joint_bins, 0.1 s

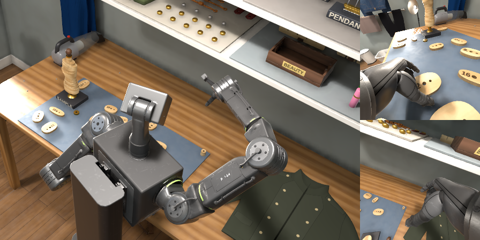R joints 143 26 -106 107 107 -53 84, 441 54 552, -6 40 -91, 99 15 0, 51, tips 13 -4 104, 13 83 105, 5 37 62, -9 33 55, -18 32 50. L joints -42 14 19 120 -22 -69 125, 231 475 30, 47 17 -87, 36 -93 1, 49, tips 13 3 105, 12 -82 105, 5 -37 62, -9 -34 56, -18 -33 50. Torso joints 801. Base. Camera -525 -700 1596, 52 49 -70, 76 -64 11

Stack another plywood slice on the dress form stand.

128 128 128 128 128 128 128 164 128 128 128 128 128 128 128 128 128 128 128 128 128 128 128 128 128 127 126 127 129 129 155 128 128 128 128 128 128 128 128 128 128 128 128 128 128 128 128 128 128 128
